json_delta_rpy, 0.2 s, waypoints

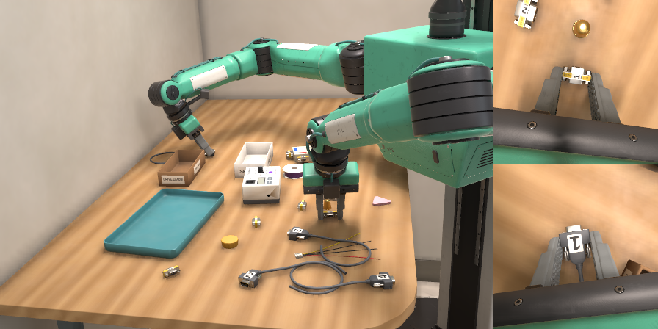R 397 -559 19, -49 6 -87, 11 99 0, 32. L 353 -16 16, -15 -24 -96, -85 53 0, 30. Base. Camera 1000 885 557, -42 -83 -36, -88 47 -7

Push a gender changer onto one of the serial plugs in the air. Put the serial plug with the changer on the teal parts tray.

{"right": {"position": {"x": -1.0, "y": -0.3, "z": 35.9}, "rotation": {"roll": -0.5, "pitch": -4.4, "yaw": 0.0}, "grip": 0.20}, "left": {"position": {"x": 1.2, "y": -1.1, "z": 36.2}, "rotation": {"roll": -0.2, "pitch": -0.4, "yaw": 0.3}, "grip": 0.18}, "base": {"forward": 0.1, "left": 0.0, "turn_left": 0.0}}
